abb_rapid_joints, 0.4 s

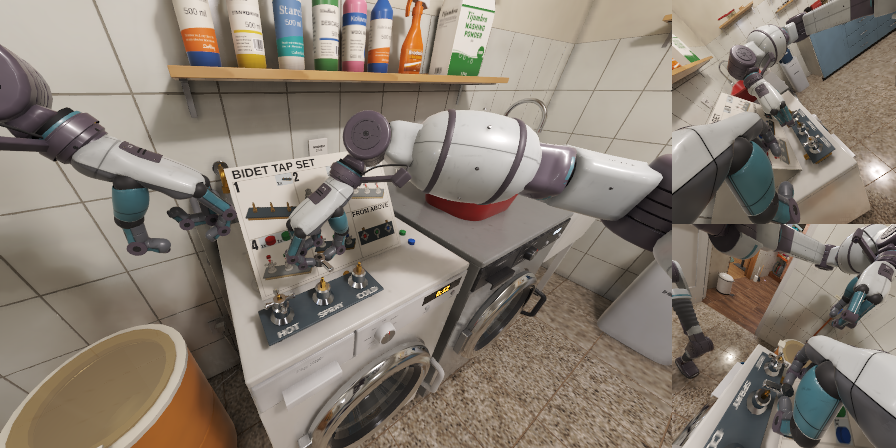R joints 130 43 -85 109 122 -70 -48, 615 -22 110, 0 1 -100, -36 93 1, 7, tips 24 38 133, 27 76 135, 8 55 79. L joints 150 67 -94 123 116 -64 -14, 582 181 198, 0 1 -100, -34 94 1, 28, tips 24 -24 133, 25 -92 135, 9 -54 93. Torso joints 291. Base. Head -8 31. Camera 264 -11 414, 85 -11 -52, -13 -99 0
T_ROB_R: MoveAbsJ [129.6,43.1,-84.7,109.3,122.1,-70.0,-47.5], vmax, fine, tool0;
T_ROB_R: g_MoveTo 7.3;
T_ROB_R: Set_thumb [24.1,37.7,132.8];
T_ROB_R: Set_index [27.0,75.7,134.8];
T_ROB_R: Set_middle [8.5,55.2,79.4];
T_ROB_L: MoveAbsJ [149.8,67.2,-94.3,123.0,116.2,-64.2,-14.4], vmax, fine, tool0;
T_ROB_L: g_MoveTo 28.3;
T_ROB_L: Set_thumb [24.0,-24.3,133.5];
T_ROB_L: Set_index [24.6,-91.6,134.8];
T_ROB_L: Set_middle [8.6,-54.4,92.5];
Set_torso [291.3];
Set_base [0.0,0.0,0.0];
Set_head [-7.6,31.3];

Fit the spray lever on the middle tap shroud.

T_ROB_R: MoveAbsJ [129.5,42.6,-84.8,108.8,123.0,-70.8,-48.7], vmax, fine, tool0;
T_ROB_R: g_MoveTo 0.0;
T_ROB_R: Set_thumb [26.0,47.8,129.3];
T_ROB_R: Set_index [28.6,65.8,130.4];
T_ROB_R: Set_middle [8.5,55.2,79.3];
T_ROB_L: g_MoveTo 28.4;
T_ROB_L: Set_thumb [24.1,-24.3,133.5];
T_ROB_L: Set_index [24.4,-91.7,135.6];
T_ROB_L: Set_middle [8.6,-54.7,92.2];
Set_base [0.0,-0.1,0.0];
Set_head [-7.7,31.3];
